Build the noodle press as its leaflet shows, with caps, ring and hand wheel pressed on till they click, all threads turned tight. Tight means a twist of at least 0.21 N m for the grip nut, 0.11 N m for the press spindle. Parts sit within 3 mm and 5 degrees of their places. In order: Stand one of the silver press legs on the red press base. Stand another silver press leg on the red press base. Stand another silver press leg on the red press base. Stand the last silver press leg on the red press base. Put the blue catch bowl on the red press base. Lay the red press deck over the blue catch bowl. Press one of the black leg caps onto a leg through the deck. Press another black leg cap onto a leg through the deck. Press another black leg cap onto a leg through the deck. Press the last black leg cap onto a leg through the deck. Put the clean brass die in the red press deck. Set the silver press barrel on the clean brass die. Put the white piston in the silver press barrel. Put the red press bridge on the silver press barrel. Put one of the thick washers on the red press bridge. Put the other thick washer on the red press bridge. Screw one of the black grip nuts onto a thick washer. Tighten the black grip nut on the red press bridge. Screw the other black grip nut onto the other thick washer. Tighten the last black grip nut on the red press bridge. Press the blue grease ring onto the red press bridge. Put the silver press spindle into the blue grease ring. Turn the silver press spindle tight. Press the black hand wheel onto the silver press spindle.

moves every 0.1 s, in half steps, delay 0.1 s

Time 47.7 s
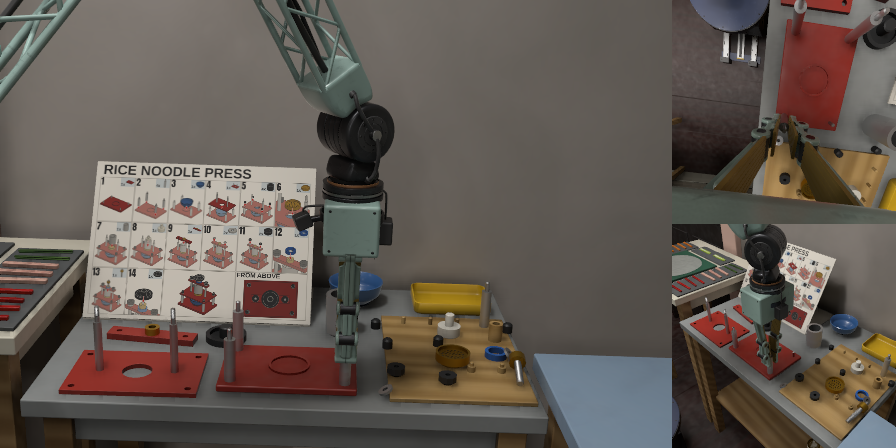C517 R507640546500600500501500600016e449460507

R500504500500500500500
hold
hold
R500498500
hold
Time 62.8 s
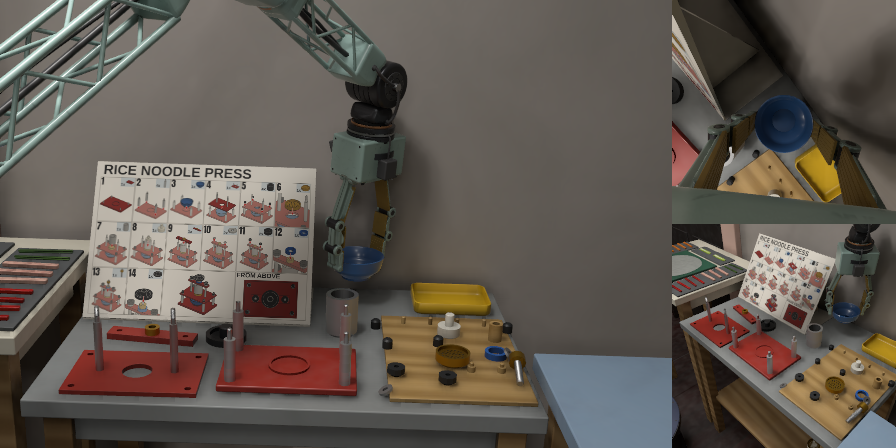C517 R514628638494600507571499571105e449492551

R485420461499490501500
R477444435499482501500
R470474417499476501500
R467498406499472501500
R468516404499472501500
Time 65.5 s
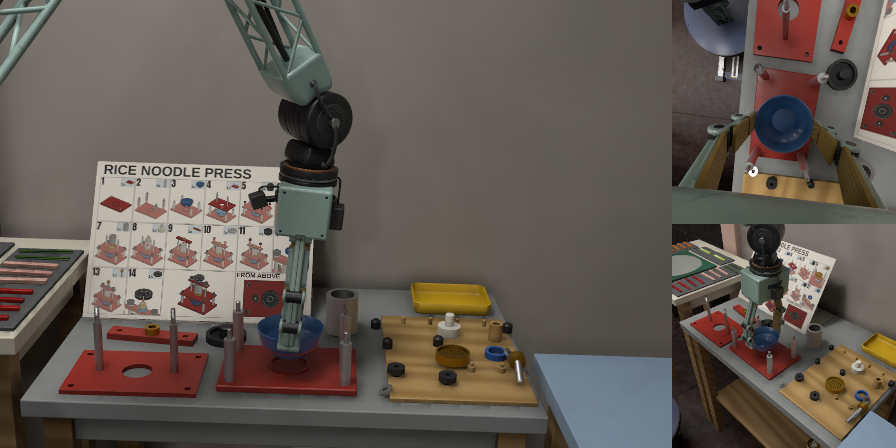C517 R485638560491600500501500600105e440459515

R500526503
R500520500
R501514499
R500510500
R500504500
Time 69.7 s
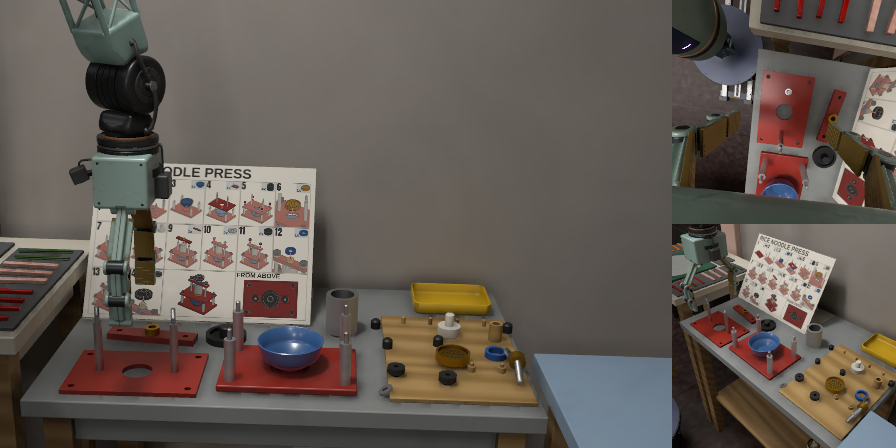C517 R424630555500600500500500600158e399440512

R499574501
R500572500
R500570500
R500564500
R500550500
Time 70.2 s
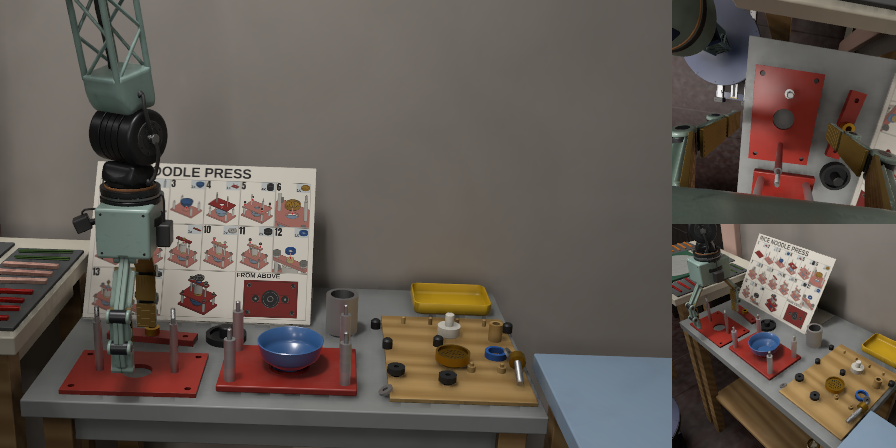C517 R424650555499600499500501600158e410453530

R500532500
R500516500
hold
hold
R500498500501500499470
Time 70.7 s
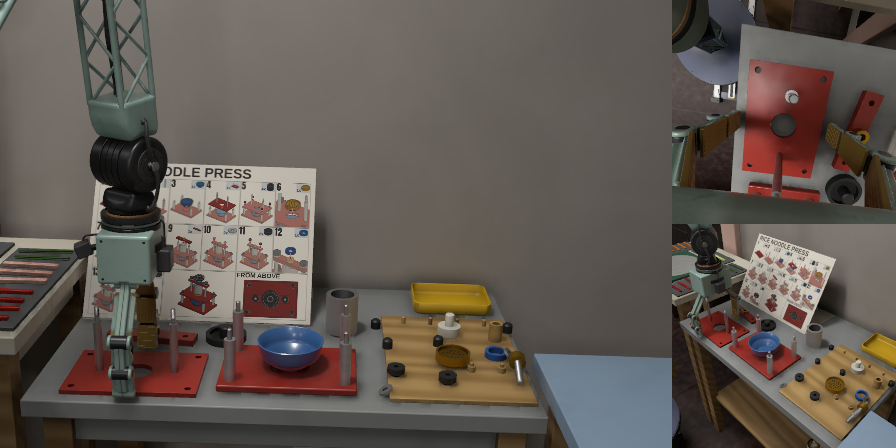C517 R424656555500600500500500600158e412456535

hold
R500500500500500500500
hold
hold
hold
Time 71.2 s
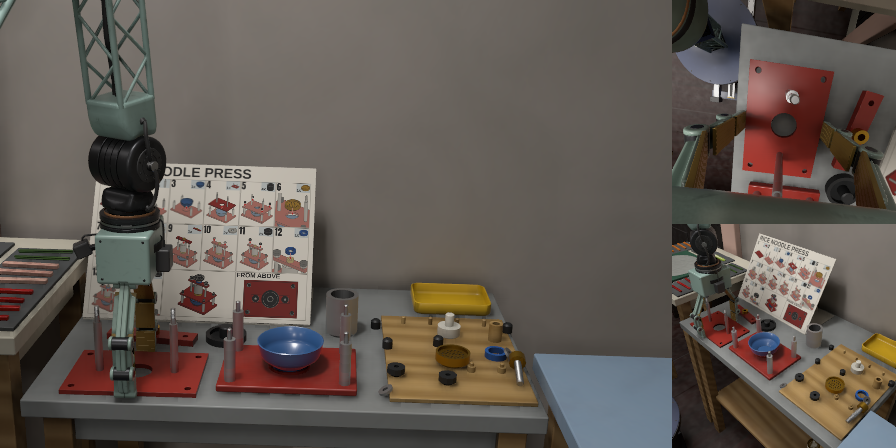C517 R424656555500600500500500600139e412456534

hold
hold
R500482500
R500458500
R501426499
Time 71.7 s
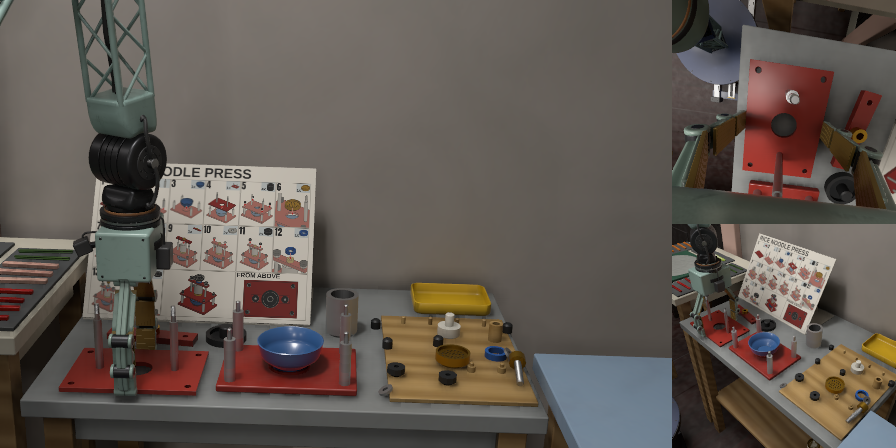C517 R424652555500600500500500600139e410453531

R506402500
R524396501
R545406505
R572428509
R592446509
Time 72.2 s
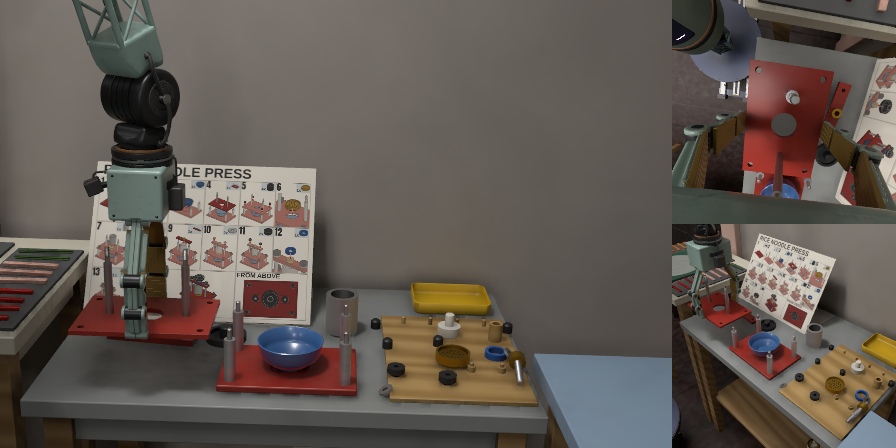C517 R433628555499600500499500600139e403440509

R605466510
R608478510
R609486512500502494500
R609488509
R609490512
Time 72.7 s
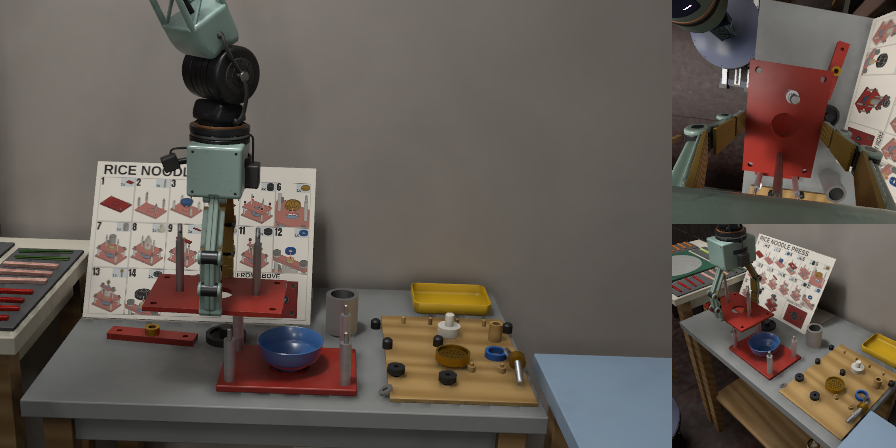C517 R462622558498600500500500600139e416443506

R606496512
R592508509
R575516506
R547522504
R520522503
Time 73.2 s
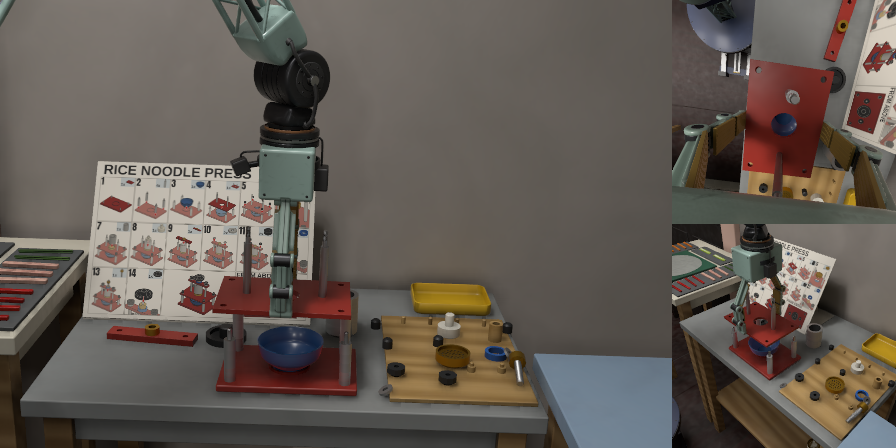C517 R484625560498600500500500600139e429450509

R506514503
hold
hold
hold
hold
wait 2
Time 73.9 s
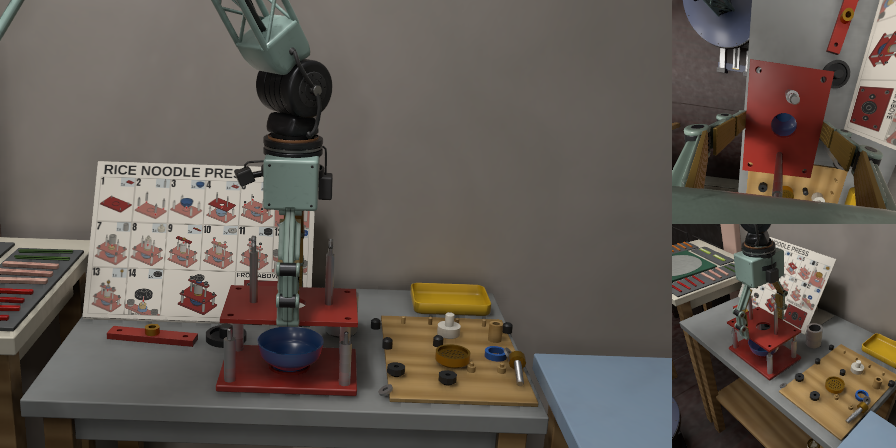C517 R485627560500600500500500600139e430451510

R500506500
R499516499
R499522499
R499520499
R500516500
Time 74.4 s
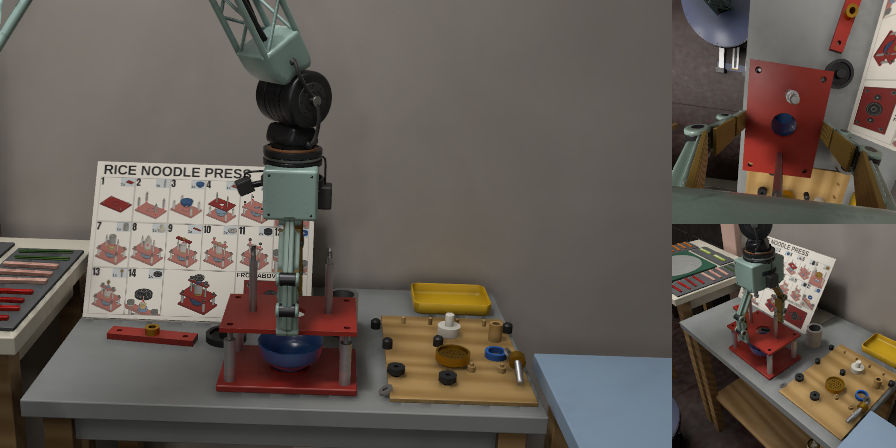C517 R485632560500600500500500600139e432453513

R500512500
R500508500
R500506500
hold
R500498500
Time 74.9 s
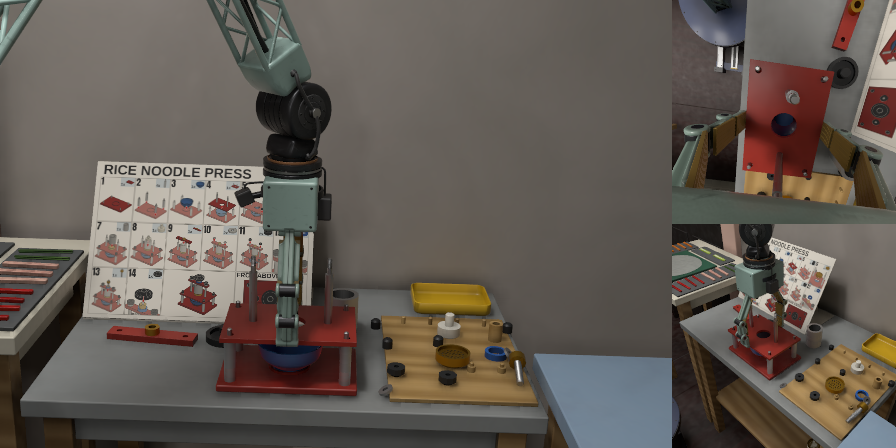C517 R485635560500600500500500600139e434454514

hold
hold
hold
hold
R499502501500502500515
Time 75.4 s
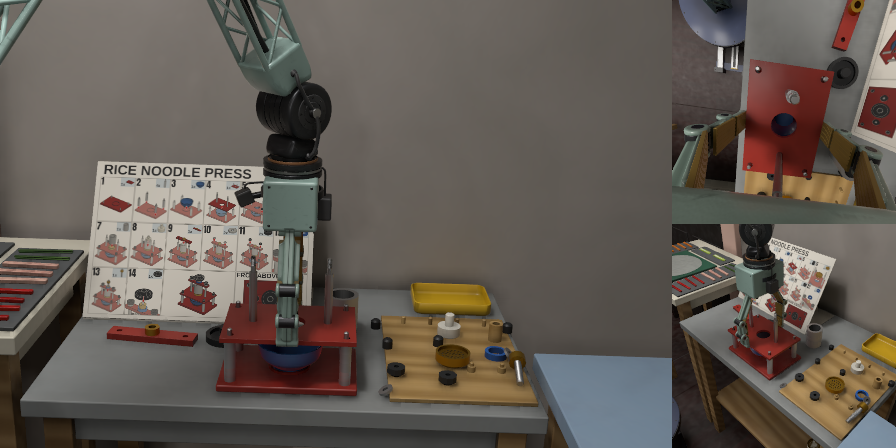C517 R485635560500600500500500600139e434454514

hold
R500502500
hold
hold
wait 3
R500480500500500500460
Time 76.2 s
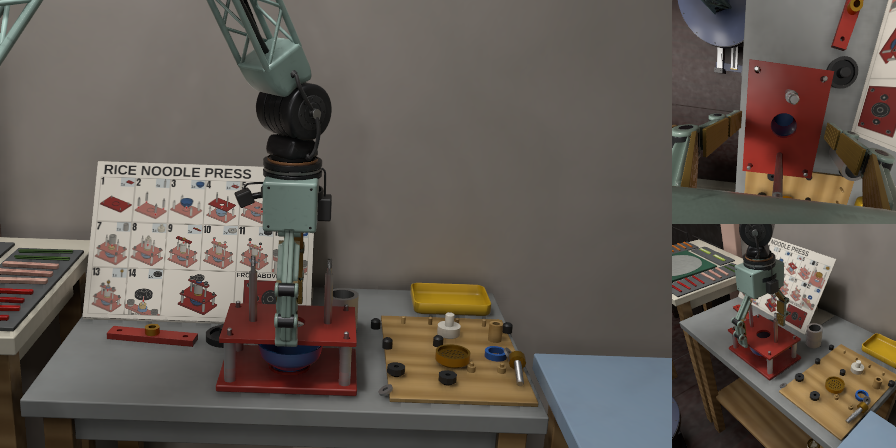C517 R485636560500600500501500600154e434455514

R500456500500500500460
R499428499500500500460
R500410500500500500460
R500396500500500500460
R503396503500500500460
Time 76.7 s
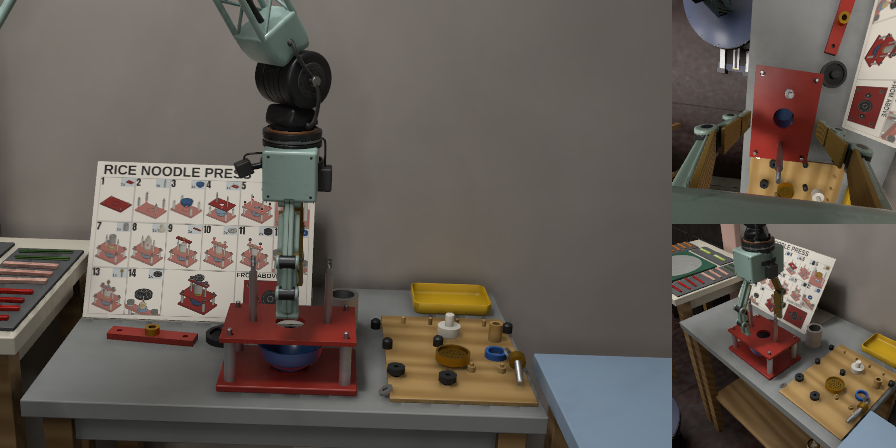C517 R485618560501600501501499600111e423445504

R517406511499500501460
R536422521499500501460
R563460536497500503460
R581496546499500501473
R592528551
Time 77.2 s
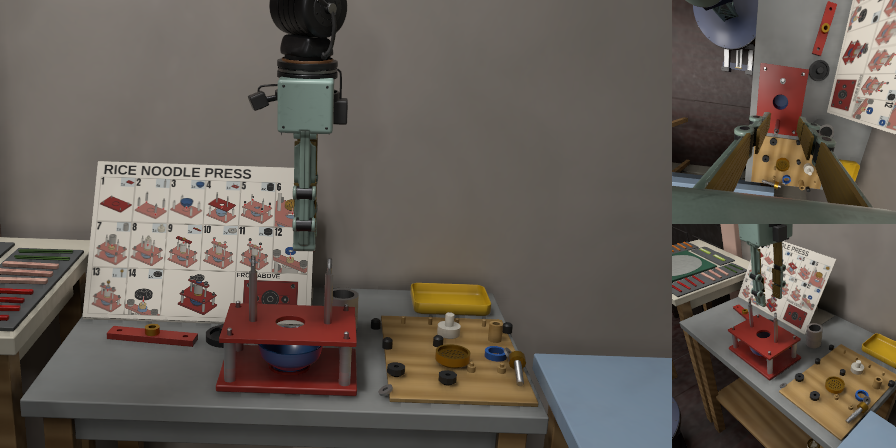C517 R495598566500600500501500600039e425445504

R591542550
R588552550501500499500
R584560549
R574572542
R563586536
